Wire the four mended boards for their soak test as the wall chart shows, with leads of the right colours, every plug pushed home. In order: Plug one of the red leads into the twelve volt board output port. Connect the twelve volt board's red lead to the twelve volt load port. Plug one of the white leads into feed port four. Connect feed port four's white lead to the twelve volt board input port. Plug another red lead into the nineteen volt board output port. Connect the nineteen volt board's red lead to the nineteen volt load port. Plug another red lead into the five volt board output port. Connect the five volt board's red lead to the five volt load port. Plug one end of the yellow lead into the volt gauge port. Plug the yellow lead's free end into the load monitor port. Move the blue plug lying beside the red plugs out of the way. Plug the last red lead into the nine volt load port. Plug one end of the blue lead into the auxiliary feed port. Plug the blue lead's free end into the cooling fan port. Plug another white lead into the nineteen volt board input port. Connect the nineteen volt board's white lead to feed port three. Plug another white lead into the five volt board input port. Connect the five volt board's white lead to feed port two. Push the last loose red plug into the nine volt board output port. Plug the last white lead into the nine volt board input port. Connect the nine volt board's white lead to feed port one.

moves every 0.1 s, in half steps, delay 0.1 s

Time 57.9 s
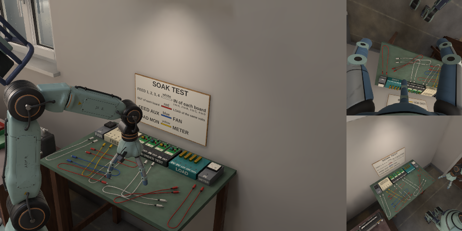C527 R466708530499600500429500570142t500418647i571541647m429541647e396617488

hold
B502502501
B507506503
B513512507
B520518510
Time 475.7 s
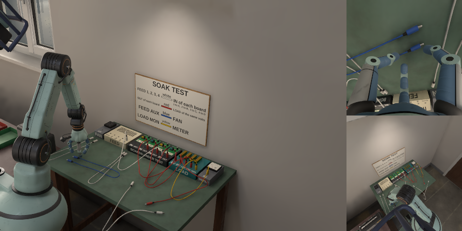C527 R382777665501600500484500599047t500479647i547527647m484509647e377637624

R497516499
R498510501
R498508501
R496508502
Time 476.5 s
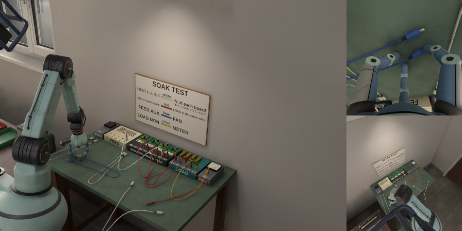C527 R381782665501600500484500599047t500479647i547527647m484509647e377641628

Ri500501500
Rt500509500m507496500
Rt500511500i500500501
Rt500512499m508496499
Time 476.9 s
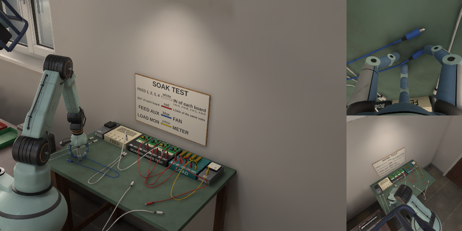C527 R381782665501600500484500599045t500481647i547528646m485509647e377641628

Rt500508499i500498502m507496498
hold
Ri499498501
Rt500501499i498498499
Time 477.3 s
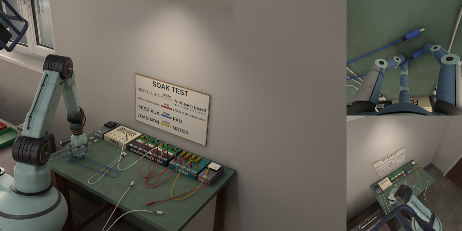C527 R381782665501600500484500599031t500493646i548527648m493504646e377641628

Ri498499498
Ri499501497
Ri500502498
Ri501501500
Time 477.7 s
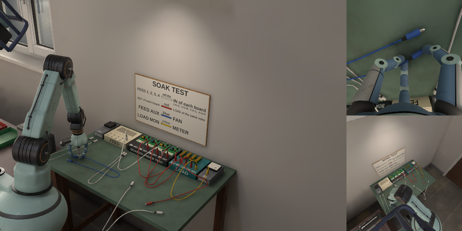C527 R381782665501600500484500599029t500493646i546526646m493504646e377641628

hold
Ri501500501
R500500500501500502500
R502498499503500512500
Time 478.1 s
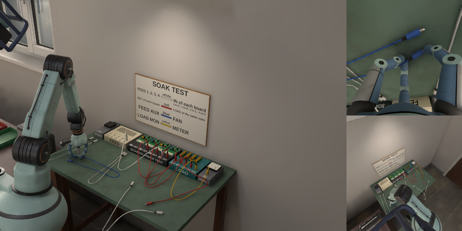C527 R381782665501600500484500599031t500493646i547527646m493504646e377641628

R506496498506500519500
R507496497508500525500
R506496498509500527500
R506496498510500528500
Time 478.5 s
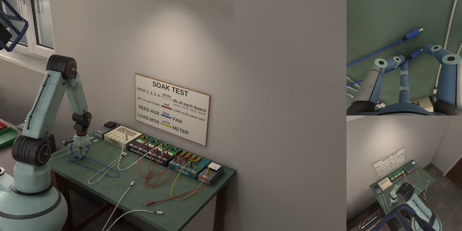C527 R382781665486599505484493599030t500493646i547527646m494504646e382640626

R506498498512500532500
R506498499513500536500
R506498499515500535500
R506498499515500535500
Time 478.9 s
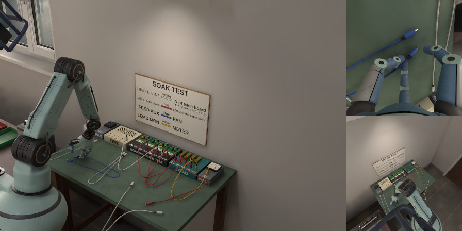C527 R382780665462592514488481597031t500493646i547527646m494504646e390643625

R504500498513500536500
R506502498513500536500
R506502498514500538500
R506502498514500538500
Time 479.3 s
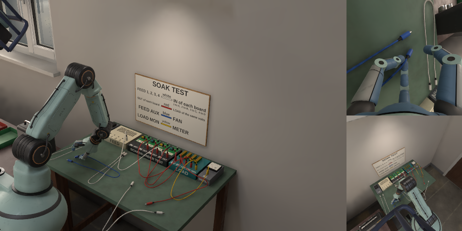C527 R382780665440577523495468595031t500493646i547527646m494504646e401649626

R506504498512500534500
R504504498509500520500
hold
hold
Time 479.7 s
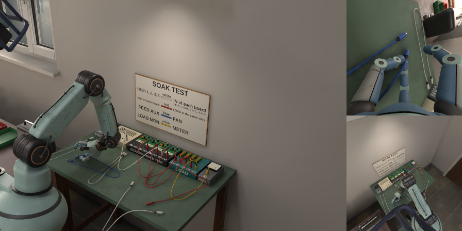C527 R383780665426562528502461592031t500493646i547527646m494504646e411659628

hold
hold
Ri498499501
Ri488494501
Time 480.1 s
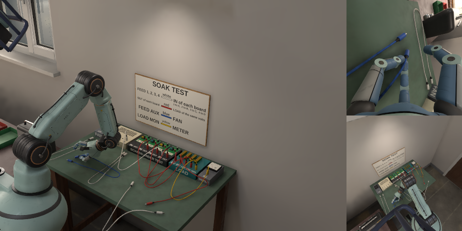C527 R383780665426562528502461592031t500493646i547527646m494504646e411659628

Ri494497503
Ri494497503
Ri494496503
Ri492495502
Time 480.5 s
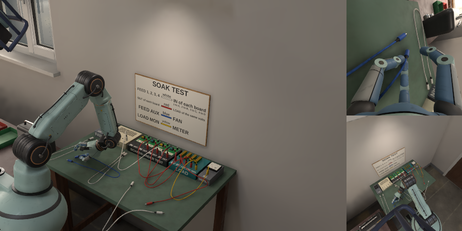C527 R383780664426562528502461592025t500493646i540523649m494504646e411659628

Ri491494501
Ri489494500
Ri489494499
Ri489494499
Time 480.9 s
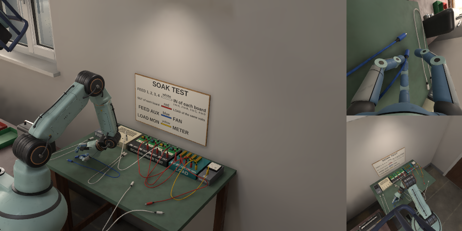C527 R383780664426562528502461592016t500493646i528516651m494504646e411659628

Ri489494498
Ri489494498
Ri489494497
Ri489494497
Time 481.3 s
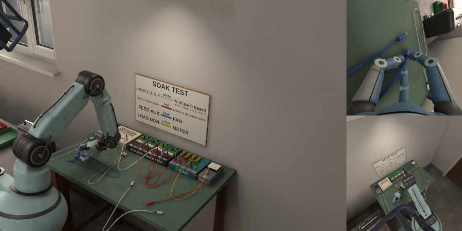C527 R383780664426562528502461592006t500493646i515509649m494504646e411659628

R500498500i492495497
R500496500i492495497
R500496500i489493494
R500492500496502500500t500502500i487492493
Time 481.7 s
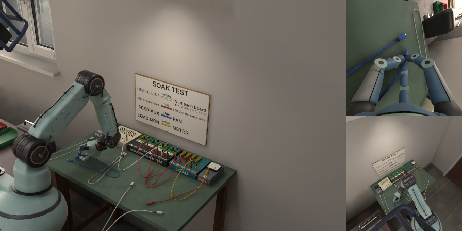C527 R383779664426562528502461592002t500492646i510505648m493503646e411658627

R506472498480510498500t500503499i486492491m504500498
R512450493461518495500t500505499m505500498
R518434490450526489500t500506498m507500497
R521424489445534484500t500506497m508499497
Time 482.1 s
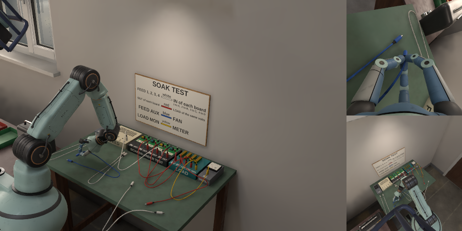C527 R385772663431569522511480597001t500493646i509506648m493504646e407652624

R522422486448542481500t500506496i486492492m509498496
R523426483452546479500
R527430482457548477500
R528434479461552475500
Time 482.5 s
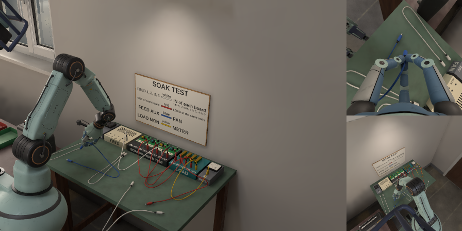C527 R391756660448584512542513590001t500493646i509505648m494504646e394635612

R529440477467556475500
R530442474472558475500
R532446473476560475500
R533450471481564476500
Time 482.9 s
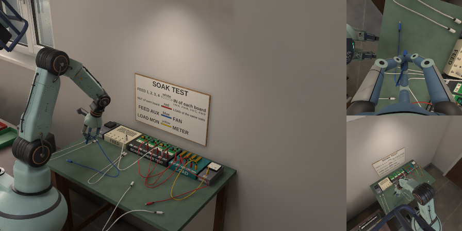C527 R398743654469595509577519560001t500493646i510505648m494504646e382624599

R533452471487564475500
R531454471492564475500
R531454471495564478500
R533454471499566478500
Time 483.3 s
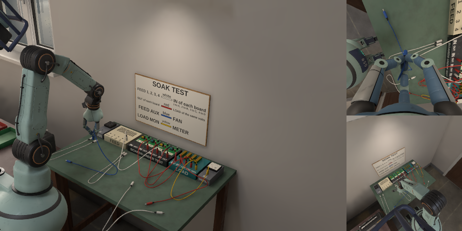C527 R406733647492599510599506515001t500493646i510505648m494504646e373619585

R535454470504564479500
R535450470505558481500
R541440465503536488500
R550426463
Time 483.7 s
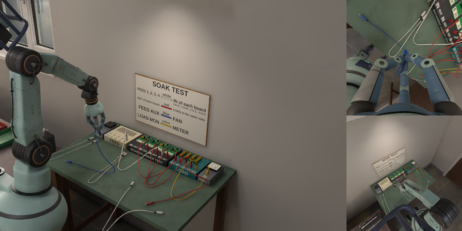C527 R414722641512599512595492471001t500493646i510505648m494504646e364617573

R544416466503502497500
R538408471506500493500
R526402476507500491500
R517400484508500488500
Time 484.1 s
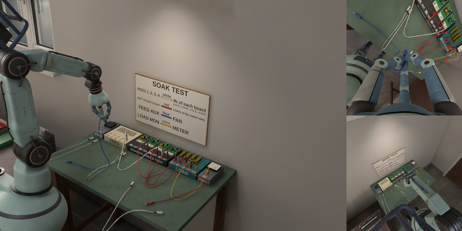C527 R423702634516597516594490468001t500493646i510505648m494504646e356617566

R510398489510500487500
R506396493510500487500
R504398494510500487500
R505396496510500489500
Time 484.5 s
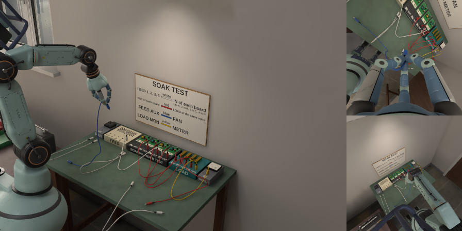C527 R426680631525594523593483467001t500493646i510505648m494504646e347618559

R505398496510500489500
R505400496510500487500
R504398494510500487500
R502398495510500489500
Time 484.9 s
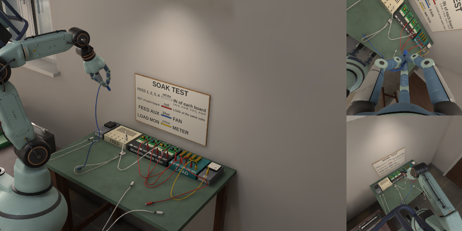C527 R427657631534589530591477465001t500493646i510505648m494504646e342619556

R503400497510500489500
R505398496510500487500
R505398496510500487500
R505398496510500489500
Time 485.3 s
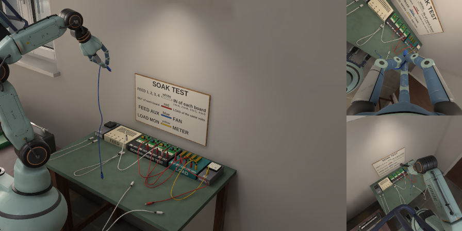C527 R428634630541583537589472463001t500494646i510505648m494504646e340619557

R505400496510500489500
R505404496509500490500
R506416498506500493500
R506434498
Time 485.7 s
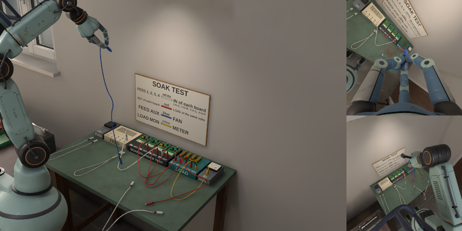C527 R429612629547577543587468461000t500494646i510505648m494504646e343618562

R504464498
hold
hold
hold
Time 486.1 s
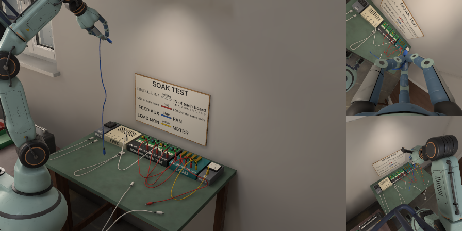C527 R429605629548577543586468461000t500494646i510505648m494504646e347617566

hold
hold
hold
hold
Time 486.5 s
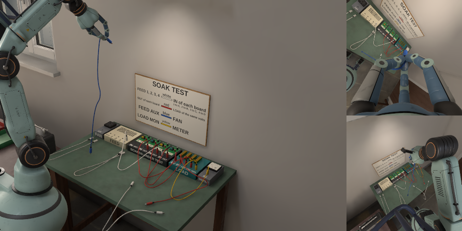C527 R429605629548577543586468461000t500494646i510505648m494504646e347617566

hold
hold
hold
hold
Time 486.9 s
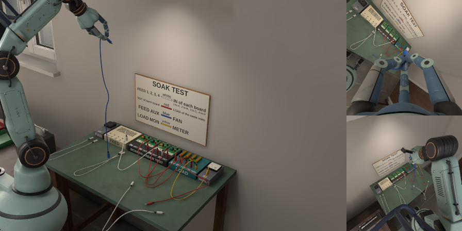C527 R429605629548577543586468461000t500494646i510505648m494504646e347617566

hold
hold
hold
hold
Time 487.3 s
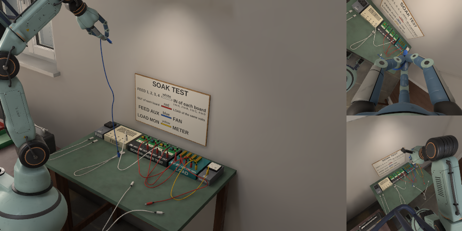C527 R429605629548577543586468461000t500494646i510505648m494504646e347617566

hold
hold
hold
hold
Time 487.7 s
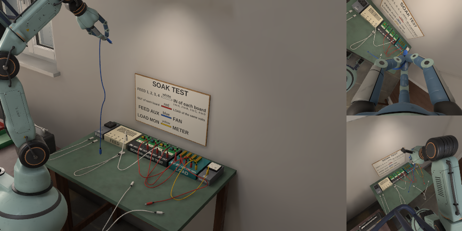C527 R429605629548577543586468461000t500494646i510505648m494504646e347617566

hold
hold
hold
hold
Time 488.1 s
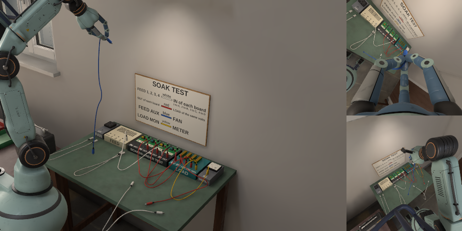C527 R429605629548577543586468461000t500494646i510505648m494504646e347617566

hold
hold
hold
hold
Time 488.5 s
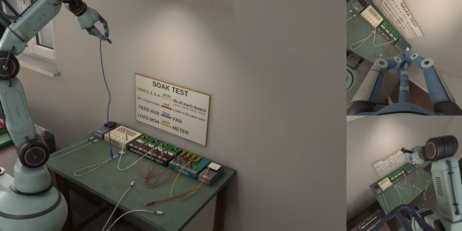C527 R429605629548577543586468461000t500494646i510505648m494504646e347617566

hold
hold
hold
hold
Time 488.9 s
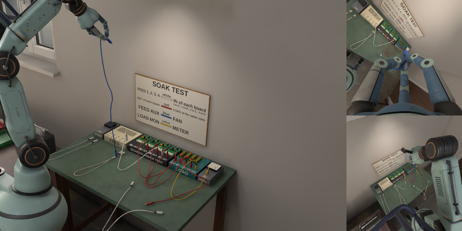C527 R429605629548577543586468461000t500494646i510505648m494504646e347617566

hold
hold
hold
hold
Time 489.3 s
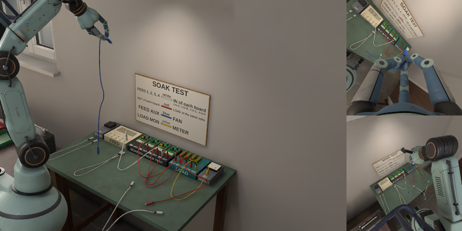C527 R429605629548577543586468461000t500494646i510505648m494504646e347617566

hold
hold
hold
hold
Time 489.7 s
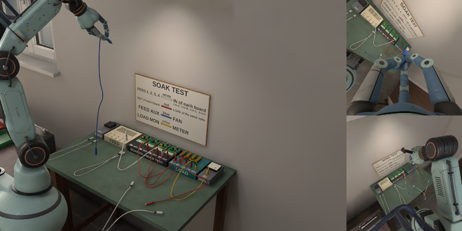C527 R429605629548577543586468461000t500494646i510505648m494504646e347617566

hold
hold
hold
hold
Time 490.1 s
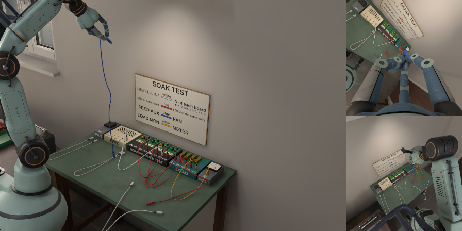C527 R429605629548577543586468461000t500494646i510505648m494504646e347617566

hold
hold
hold
hold
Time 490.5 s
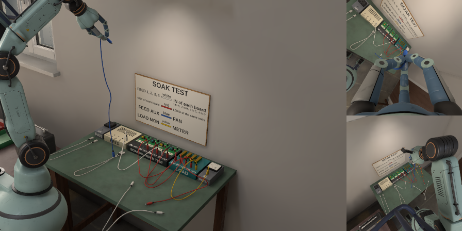C527 R429605629548577543586468461000t500494646i510505648m494504646e347617566

hold
hold
hold
hold
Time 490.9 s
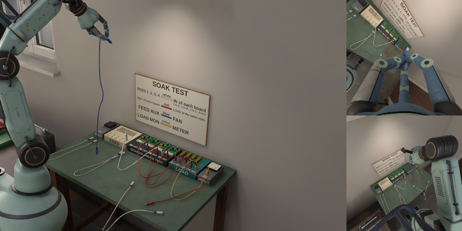C527 R429605629548577543586468461000t500494646i510505648m494504646e347617566

hold
hold
hold
hold
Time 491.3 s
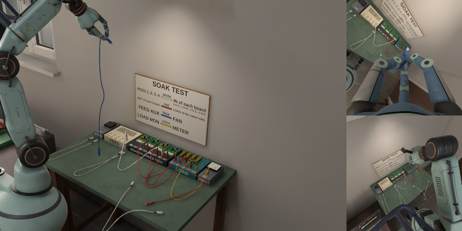C527 R429605629548577543586468461000t500494646i510505648m494504646e347617566

hold
hold
hold
hold
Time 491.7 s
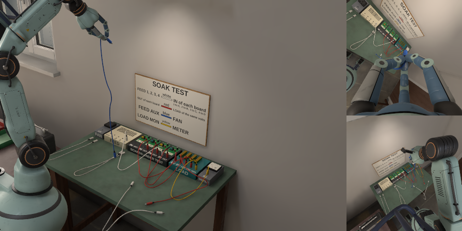C527 R429605629548577543586468461000t500494646i510505648m494504646e347617566

hold
hold
hold
hold
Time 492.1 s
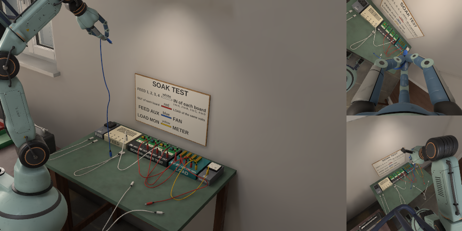C527 R429605629548577543586468461000t500494646i510505648m494504646e347617566

hold
hold
hold
hold
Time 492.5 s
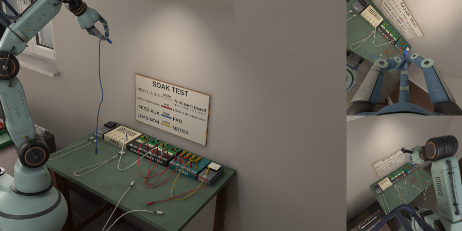C527 R429605629548577543586468461000t500494646i510505648m494504646e347617566

hold
hold
hold
hold
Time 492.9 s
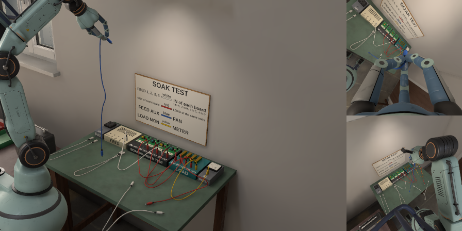C527 R429605629548577543586468461000t500494646i510505648m494504646e347617566

hold
hold
hold
hold
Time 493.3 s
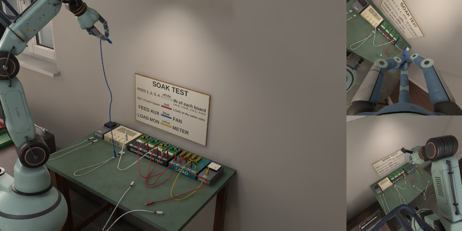C527 R429605629548577543586468461000t500494646i510505648m494504646e347617566

hold
hold
hold
hold
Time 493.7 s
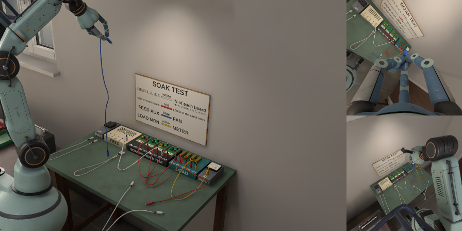C527 R429605629548577543586468461000t500494646i510505648m494504646e347617566

hold
hold
hold
hold
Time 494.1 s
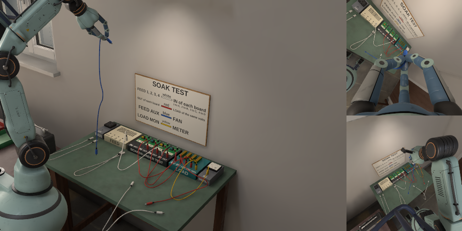C527 R429605629548577543586468461000t500494646i510505648m494504646e347617566

hold
hold
hold
hold
